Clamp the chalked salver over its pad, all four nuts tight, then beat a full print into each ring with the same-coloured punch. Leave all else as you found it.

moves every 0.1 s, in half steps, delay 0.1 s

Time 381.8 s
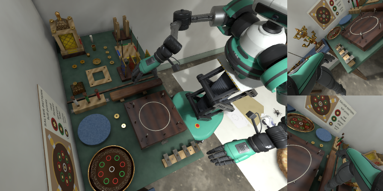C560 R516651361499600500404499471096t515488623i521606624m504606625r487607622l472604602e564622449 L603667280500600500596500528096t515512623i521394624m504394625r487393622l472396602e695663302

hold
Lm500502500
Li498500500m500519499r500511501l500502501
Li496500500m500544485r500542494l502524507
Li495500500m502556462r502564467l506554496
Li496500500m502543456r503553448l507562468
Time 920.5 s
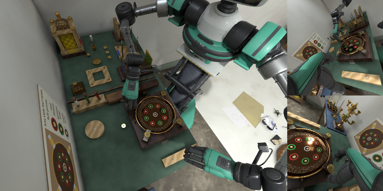C560 R503668338500600500490500400052t515513625i524580626m506580625r490540566l479539560e485619445 L569650270485598509584517449092t515507624i521400626m504399625r488399622l473400605e659611302

R499526502t500512500i500488500m500488500e500502500
R499524502t500511500i500487500m500488500
R499518502t500511500i500487500m500488500
R500512500t500511500i500494500m500490500
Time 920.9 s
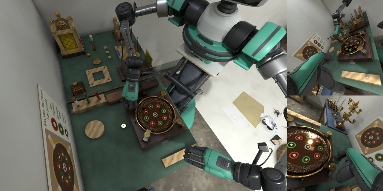C560 R503672338500600500490500401030t515524625i524568626m506569625r490540566l479539560e486619445 L569650270485598509584517449092t515507624i521400626m504399625r488399622l473400605e659611302

R502508501t500501499i499497499m500499499
R501506503t501513495i498494497m500496497r500500498l500500498
Rt502525490i498488495m500490494r500500497l501500497
Rt503529489i498485495m499487494
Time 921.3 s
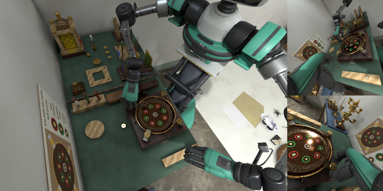C560 R503674338500600500490500401024t515527624i524565626m506565625r490540566l479539559e486620445 L569649270485598509584517449092t515507624i521400626m504399625r488399622l473400605e659611302

Ri498485495r500500497l501501497
R501502503500502500500t503528489i497484495m499486495r500500497
R500502500500512500500l500500498
R500502500502522501500r500500497l500500498
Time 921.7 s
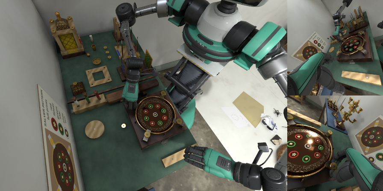C560 R503674338500600500489500401021t515529624i524565625m505564624r490540562l479540556e486620445 L569650270485598509584517449092t515507624i521400626m504399625r488399622l473400605e659611302

R502502501502526501500
R502502501500528500500r500501497l500501498 L500500500
R500502500500530500500
R499502502502530501500
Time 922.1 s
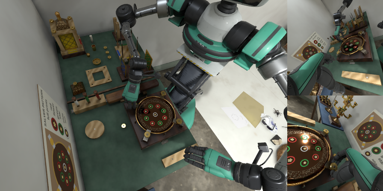C560 R503674338500600500474500404021t512528624i524563625m505565625r490540559l479540553e486621444 L569650270485598509584517449092t515507624i521400626m504399625r488399622l473400605e659611302

R499502502502530501500t509529489i498486495r500501498l500501498
R499502502502528501500
R499502502502522501500
R499502502500516500500t513528489m500485493r499501499
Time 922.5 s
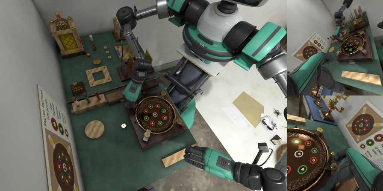C560 R503674337500600500457500410020t509529623i524563625m505565625r490541557l478541552e487623442 L569650270485598509584517449092t515507624i521400626m504399625r488399622l473400605e659611302

R497502501500512500500
R497502501500512500500
R497502501502512501500t515529489m500484493r500501500
R497502501502512501500
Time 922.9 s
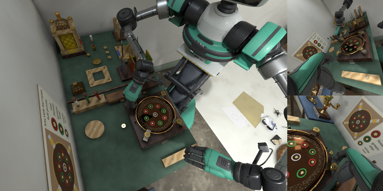C560 R503674337500600499448500415020t508529623i525562625m506566625r490542556l478541551e487624440 L569650270485598509584517449092t515507624i521400626m504399625r488399622l473400605e659611302

R497502501502510501500t516529489i496486495
R499502502500510500500
R499502502500512500500t517529489
R499502502500512500500
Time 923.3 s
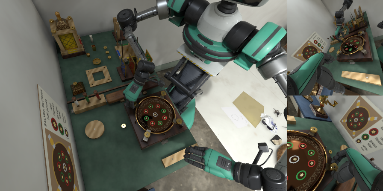C560 R503674337500600500443500418020t509529623i525562625m507566625r490543556l478541551e488625439 L569650270485598509584517449092t515507624i521400626m504399625r488399622l473400605e659611302

R497502501502512501500t518529488m498483493
R497502501502512501500
R500500500500500500500t519530488
hold
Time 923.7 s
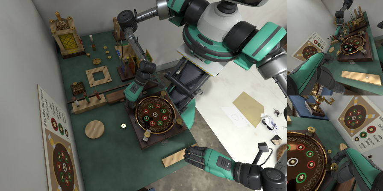C560 R503674337500600500438500422021t510529623i524562625m507566625r490543556l478541551e488625438 L569650270485598509584517449092t515507624i521400626m504399625r488399622l473400605e659611302

hold
Rt496518493i498486495m499482492
Rt489503500i499490496m500489495
Rt493504500i499487496m500487495
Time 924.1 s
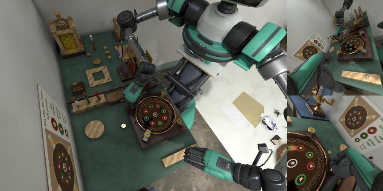C560 R503674336500600499439499421000t530552615i522558624m505561624r490543556l478541551e488625438 L569650269485598509584517449092t515507624i521400626m504399625r488399622l472400605e659611302

R501498515502482501500t492500501i499491497m500489496l500500501
R502498521503450499500t491487506i500501500m500499499r500498503l501498502
R501500523503428499500t489474508i501511501m501508501r500499505l501498505
R502500521501420498500t489470509i501513501m501511501r500498508l501498507
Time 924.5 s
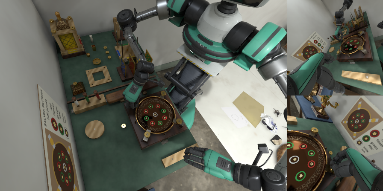C560 R503674336500600500451500413000t530554615i523560625m505562625r490542557l478541552e487624440 L569650269485598509584517449092t515507624i521400626m504399625r488399622l473400605e659611302

R499502516499438497500t487463510i500512500m501510500l500499506
Rt485457509i499506500r500499505e495486515
Rt484459505i499501500m500501500r500500502
R496516505502498501500t486465503i500499500
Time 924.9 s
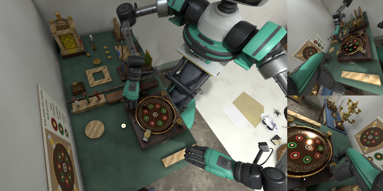C560 R504672339500600499489499401022t521537620i524573625m506574625r490540565l478539559e486620446 L569649270485598509584517449092t515507624i521400626m504399625r488399622l473400605e659611302

Rt498500500
Rt505513501
R501496503500500500500t506515501i500499500
R500498500
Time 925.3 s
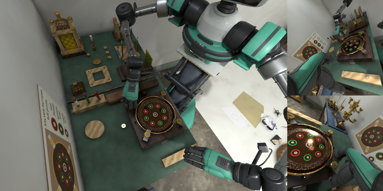C560 R503674339500600500490500400049t510509624i524573625m506573625r490540566l478539559e486620447 L569650270485598509584517449092t515507624i521400626m504399625r488399622l473400605e659611302

Rt502502500i500499500
R499500496t501505500i499500500
R501500492500502500500t501510500i500501500
R501498492t500513500
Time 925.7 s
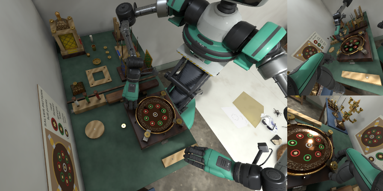C560 R503674339500600500490500400037t515520625i524573625m506573626r490540566l478539559e486620446 L569650270485598509584517449092t515507624i521400626m504399625r488399622l473400605e659611302

Rt500507500i500499500m500499500
Rt500507497i500493499m500494498r500500499
Rt501518493i499488498m500489497r500500497l501501498
Rt503528488i499484496m500485495
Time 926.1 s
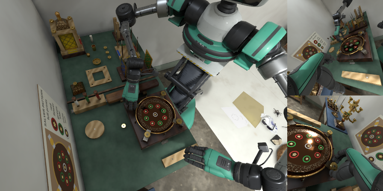C560 R503674338500600500489500401029t515528625i524571625m506571625r490540565l478539559e486620445 L569650270485598509584517449092t515507624i521400626m504399625r488399622l472400605e659611302

Rt503528489r500500497l501501497
R501498498500508500500t502528489i498487497m499487496r500500497
R501498498500520500500l500500498
R501498498499528502500r500500497l500500498
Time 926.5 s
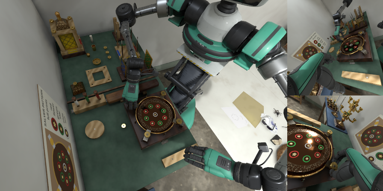C560 R503674338500600500487500401022t516530624i524566625m506567624r490541562l479540556e486621445 L569650270485598509584517449092t515507624i521400626m504399625r488399622l473400605e659611302

R501498498499530502500t503529488m500487495l500500498
R501498498500530500500
R499498497500530500500t506529488r500501497l500501498
R499498497500530500500
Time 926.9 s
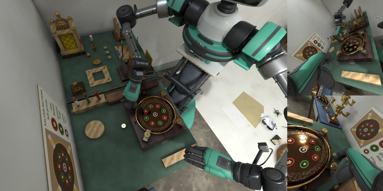C560 R503674338500600500471500404021t512530624i523565625m505567625r490540559l479540554e487622444 L569650270485598509584517449092t515507624i521400626m504399625r488399622l473400605e659611302

R499498497502530501500
R498498499502532501500t510529488i498490496r500501499l500501498
R498498499499532502500
R496498499499524502500t513529488r499501499
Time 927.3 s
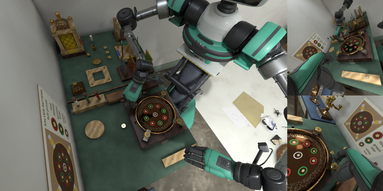C560 R504674338501600500450501414020t509531623i524564625m506568625r490541557l478541552e487624440 L569650270485598509584517449092t515507624i521400626m504399625r488399622l473400605e659611302

hold
Rt515529488m500486494r499501499
hold
Rt514526491i498491498m499487495
Rt506512497i499496499m499494498
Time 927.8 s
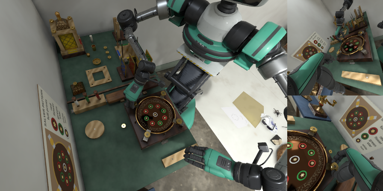C560 R504674338500600500442500419021t509530624i524565624m507568625r489543556l478542551e488625439 L569650270485598509584517449092t515507624i521400626m504399625r488399622l473400605e659611302

Rt499500500i499500500m499500500
Rt499499500i500501500m500501500
Rt500499500i500502500m500502500
Rt501499500i500502500m500503500
Rt501498499i500504500m500504500
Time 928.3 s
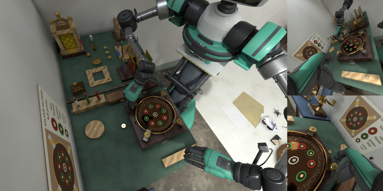C560 R503674337500600500441500419026t508527624i524567625m506569625r489543556l478542551e488625439 L569650270485598509584517449092t515507624i521400626m504399625r488399622l472400605e659611302

Rt504488499i500511500m500509500r500500503l500499504
Rt505484500i500513501m500512501r500499504l500499503
Rt505488501m500508501r501498507l501498506
Rt503495501i500504500m500503500r500499504l501499502
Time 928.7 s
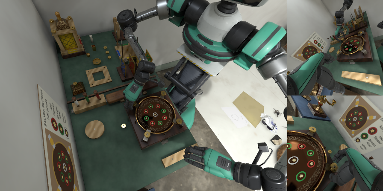C560 R503674337500600500441500419049t512515624i524578625m506580625r490542559l478541554e488625439 L569650270485598509584517449092t515507624i521400626m504399625r488399622l473400605e659611302

Rr500500504l501498503
Rr500500502l501499503
Rr500500502
Rr500500502
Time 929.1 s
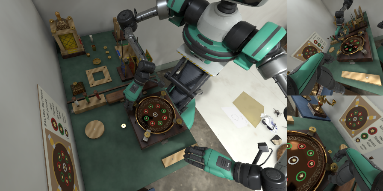C560 R503674337500600500441500419052t514513624i524580625m506580625r490541563l479539557e488625439 L569650270485598509584517449092t515507624i521400626m504399625r488399622l473400605e659611302

R502490501r500500502l500500501
R502476501r500499501
R509464480500492500500r500499501
R521460448500480500500e502482454
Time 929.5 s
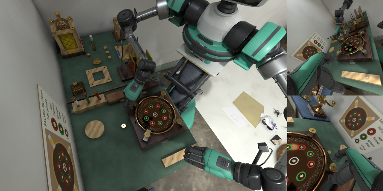C560 R503671337500600500441500419052t514513624i524580625m506580625r490541566l479539559e488625439 L569650270485598509584517449092t515507624i521400626m504399625r488399622l472400605e659611302

R534470419501470498500e510484430
R541482404501466498500e518490418
R545494399500464500500e527496414
R545498399498462499500e534496414
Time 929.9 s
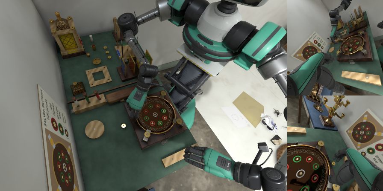C560 R511666321500600501459501409052t514513624i524580625m506580625r490540566l479539559e490622426 L569650270485599509584517449092t515507624i521400626m504399625r488399622l473400605e659611302

R544504401498464499500e541496418
R542510406498466499500e544498422
R534510425498472499500
R523510448498482499500
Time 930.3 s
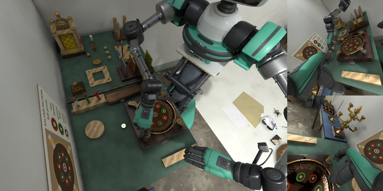C560 R519667301500600501483501401052t514513624i524580625m506580625r490540566l479539559e498621409 L569650270485599509584517449092t515507624i521400626m504399625r488399622l473400605e659611302

R510506474497490501500
hold
R500500500
hold
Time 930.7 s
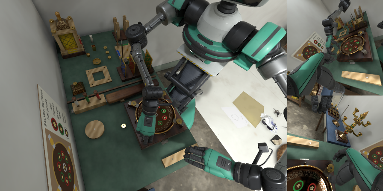C560 R522668296500600501490501401052t514513624i524580625m506580625r490540566l479539559e502621403 L569650270485598509584517449092t515507624i521400626m504399625r488399622l472400605e659611302

Rt501501500i500499500m500499500
R500508500t501507500i500494500m500494500
R497516501t500512500i500488500m500488500
R497524503t500512500i500488500m500488500
R499526502t500511500i500489500m500488500
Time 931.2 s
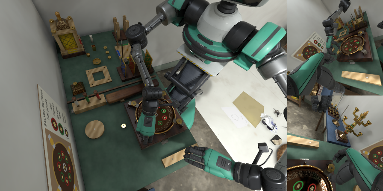C560 R521669296500600500490500401042t515518625i524574625m506575625r490540566l479539559e502622403 L569650270485598509584517449092t515507624i521400626m504399625r488399622l473400605e659611302

R499522502t500510500i500489500m500488500
R500514500t500510500i500496500m500495500
Rt501506498i499498499m500498499
R501508503t502519493i498493497m500494496r500500497l500501498
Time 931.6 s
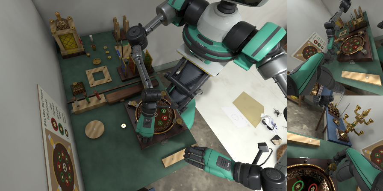C560 R521673296500600500489500401023t515526625i525564626m506564626r490540566l479539559e503623403 L569650270485598509584517449092t515507624i521400626m504399625r488399622l473400605e659611302

Rt503529488i497487495m500488494l501500497
Rt503529488i498486495m500487494r500500497l501501497
Rt503530488i498485495m500486494r500500497l501501497
Rr500500497
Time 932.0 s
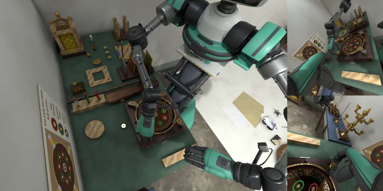C560 R521674297500600500489500401021t515529624i524565625m506564625r490540563l479539557e503624404 L569650270485598509584517449092t515507624i521400626m504399625r488399622l473400605e659611302

R500502500501508498500l500500498
R502504501500520500500r500500497l500500498
R503504499500526500500
R503504499502528501500t505530488r500501497l500501498
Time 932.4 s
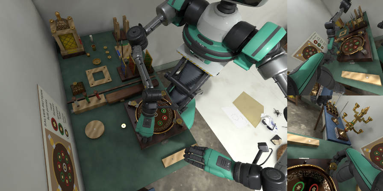C560 R521674297500600500483500401021t514529624i525564625m507564624r490540560l479540554e503624403 L569650270485598509584517449092t515507624i521400626m504399625r488399622l473400605e659611302

R503504499502528501500
R502504501502530501500
R502504501500530500500r500501499l500501499
R502504501500530500500e511496487
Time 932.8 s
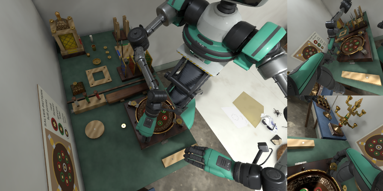C560 R521674296500600500467500406021t513529624i525563625m507565625r490541558l478541552e505624402 L569650270485598509584517449092t515507624i521400626m504399625r488399622l473400605e659611302

R500502500502528501500t509530489m498484494l500501499
R500502500502528501500t511530489r499501499
R500504500502530501500
R498504499500530500500t514530488
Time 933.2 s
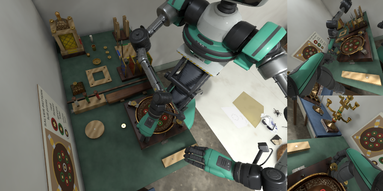C560 R522674296500600500448500415020t509529623i525562624m506566625r490542557l478542551e507624399 L569650270485598509584517449092t515507624i521400626m504399625r488399622l473400605e659611302

R497502501500526500500
R497502501500518500500t517530488i496488496r500501499
R500502500502514501500
R503502499500512500500t517530488i496485495m501487494
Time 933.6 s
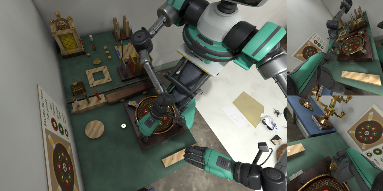C560 R521674296500600500434500425019t509530623i525563625m505563625r490543556l478542551e510624397 L569650270485598509584517449092t515507624i521400626m504399625r488399622l473400605e659611302

R505502497500510500500
R505502497500510500500
R505502497500508500500t518530488i496483494
hold
